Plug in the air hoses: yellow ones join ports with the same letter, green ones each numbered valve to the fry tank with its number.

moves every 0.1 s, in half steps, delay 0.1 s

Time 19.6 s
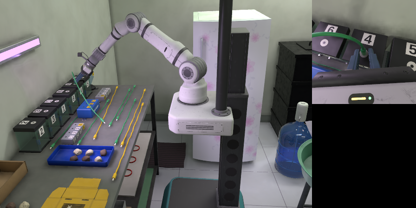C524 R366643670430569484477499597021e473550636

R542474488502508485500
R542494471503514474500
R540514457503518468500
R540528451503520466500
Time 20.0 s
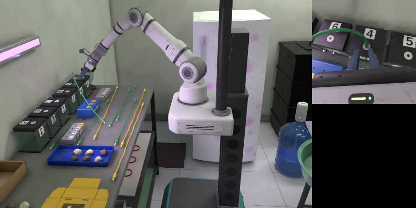C524 R374640667438577490484500599021e477542630

R545532446503522466500
R552530442503524466500
R555528437501524466500
R555526437499526467500
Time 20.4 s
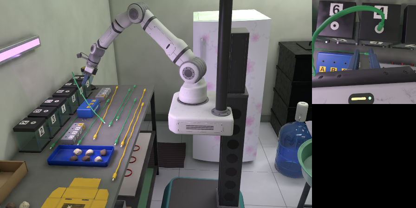C524 R384646656456590500499500600021e477537621

R552526435497526468500
R547524432495528468500
R545522431493528469500
R544524429494528471500
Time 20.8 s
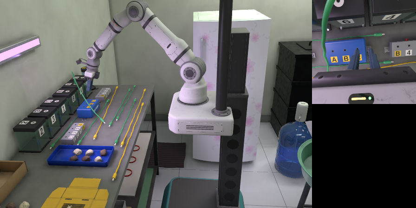C524 R394650643477597504517500598021e476535614

R544524427492528471500
R543526423490528472500
R540526422488528472500
R538526423487530475500
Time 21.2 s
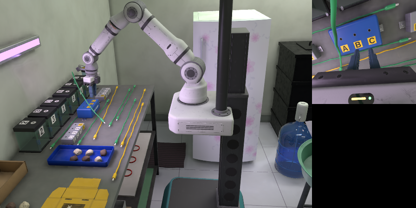C524 R403655628497600502536500593021e473536608

R536524421487530475500
R534522422485530475500
R529518421483530476500
R526518424483528478500
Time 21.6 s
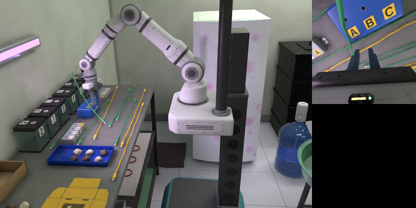C524 R410660612514599491555500584021e469539604

R523522427484526480500
R520528440485522485500
R514534461489516491500
R509530481
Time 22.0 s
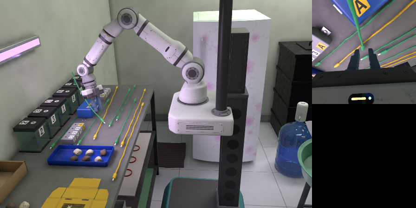C524 R415665599523595479568500573021e465543602

R504516491
hold
hold
hold
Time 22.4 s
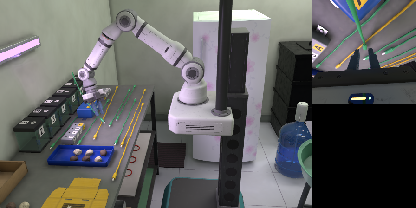C524 R416668597524594477570500572021e464544602

R506514498
R512528497502498501500
R513536494
R510530493
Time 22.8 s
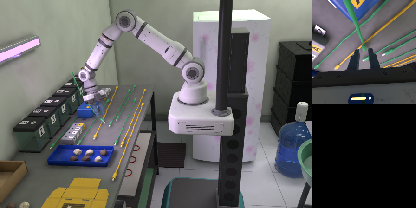C524 R417672597524595478569500572021e463545601

R507524494
R505518495
hold
hold
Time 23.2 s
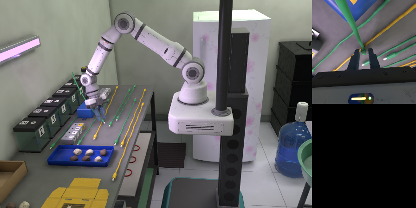C524 R418676596524595478569500573021e462547601

hold
R501500502501500502479
hold
hold
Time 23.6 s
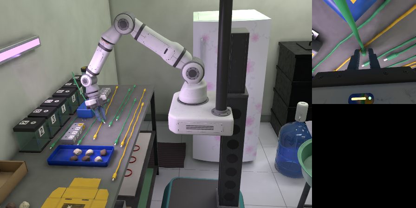C524 R418676596523595478569500573021e462547601

hold
hold
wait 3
R500476508501498502500
R500456521503494503500
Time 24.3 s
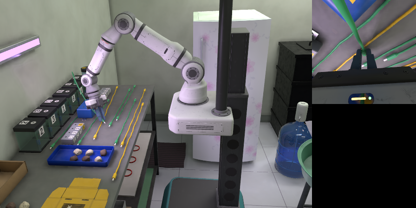C524 R419676596523595478569500573011e463546601

R497446549509484510500
R494456573515476515500
R492466588516470520500
R493474593516470520500
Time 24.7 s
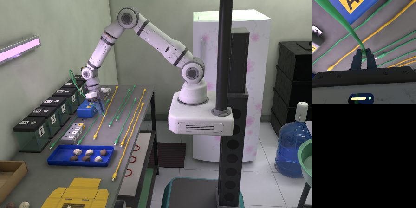C524 R417667607518598487560500580011e469539604

R492478596515470523500
R488480597515470523500
R488482597513470523500
R486484596511470524500
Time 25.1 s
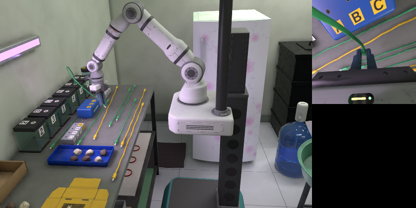C524 R415663626503600498541500591011e475535610

R484484596510470526500
R481486595510472526500
R479486593508472527500
R476488592506472529500
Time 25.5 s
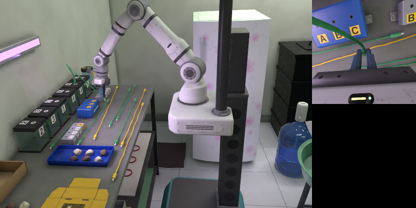C524 R412660645485599503521500598011e479534619

R474492593504472530500
R472494593504474530500
R471496589502474530500
R469498588503474532500
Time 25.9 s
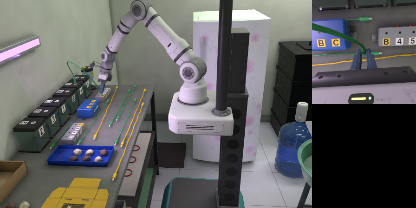C524 R406658663466594501503500600011e482537630

R472498583499476534500
R474498578499478534500
R480496568498480536500
R486498560496482537500
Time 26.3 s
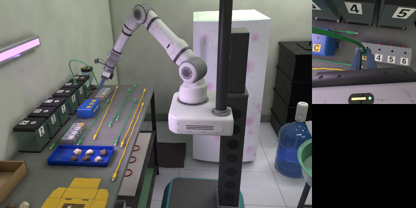C524 R400658679446584493487500599011e483544642

R490506546495486533500
R495516535497490528500
R497522520499494517500
R500522508
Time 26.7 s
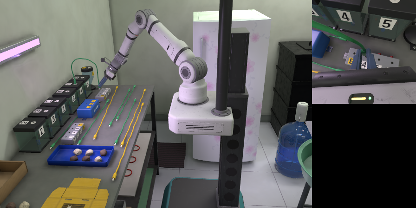C524 R399660688431571484478500598011e484552651

R500514500
R499506498
R499500498500500500500
hold
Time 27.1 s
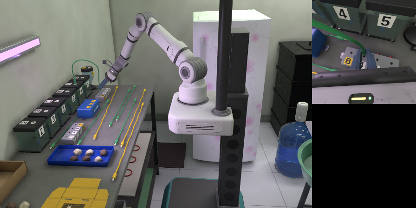C524 R398663688430570484477500597011e483554652

hold
R501504498
R501510498498500501500
R499512498
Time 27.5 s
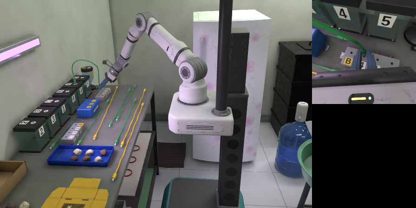C524 R399664688430569484477500597011e483554652

R499512498
R499512498
R500516500
R500522500501500498500
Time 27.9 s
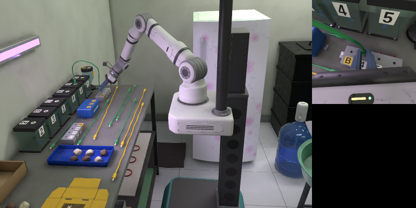C524 R398666688430569483477501597011e482556653

R500528500501500496500
R498536499500500494500
R499538498500500494500
R499540498
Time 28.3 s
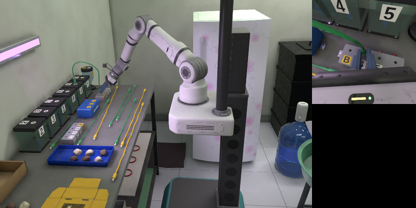C524 R398669688431570483477500597012e481558654

R499538498
hold
R499536498
R500524500500500494500
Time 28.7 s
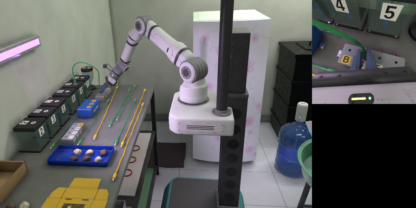C524 R398669688430569483477500597011e481559654

R500510500499500496500
R500502500499500498500
R500496500500502500500
R500494500
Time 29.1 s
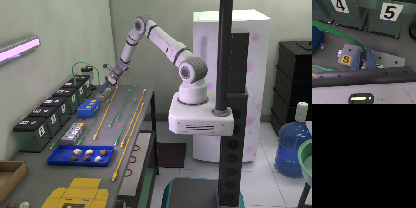C524 R398669688430569483477501597011e482558654

hold
hold
R500494500501500502510
hold
hold
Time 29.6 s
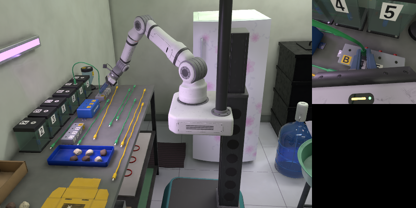C524 R398669688430569484478500597013e482558653

hold
hold
R502502499
R509492502
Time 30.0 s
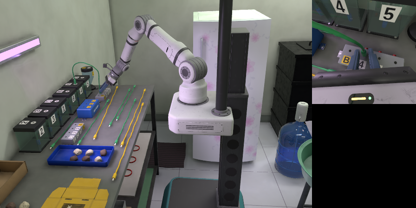C524 R398669688430569484478500597021e482557653

R522478504
R537470506501496496500
R550474509502488487500
R555490509506482477500
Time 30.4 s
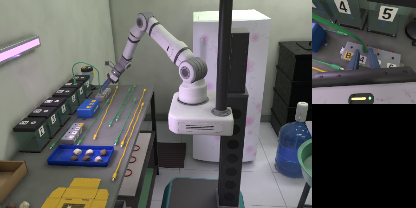C524 R403664689431570483476500597021e485554653

R553506510509478473500
R548518507512476470500
R546518510512476468500
R545516512513476467500
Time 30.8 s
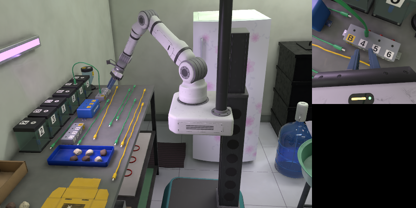C524 R414666691449583479461499592021e488551653

R546512514516478468500
R546512514517478470500
R546508514517478470500
R544508517518476470500
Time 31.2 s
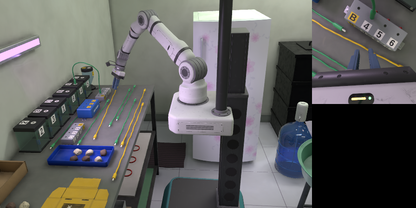C524 R424668694473595483446500584021e487551652

R542506517521476471500
R540506518521478473500
R538504518521478473500
R537504519524478474500
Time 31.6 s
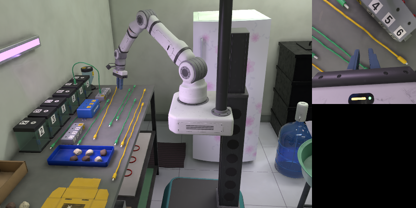C524 R432669698493600494433500574021e485550650

R535504519524478474500
R533504522524478476500
R532504524526476476500
R532504524527476478500
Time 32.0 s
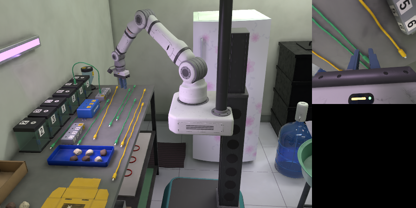C524 R439670702509599512422500562021e483549647

R530504525527476480500
R530504527528476482500
R527502528529476484500
R525500528529476484500
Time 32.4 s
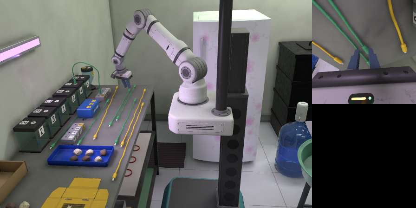C524 R444671707517594530413500550021e482549646

R525498530529474485500
R524496533529474485500
R521490531530474487500
R519488532530472489500
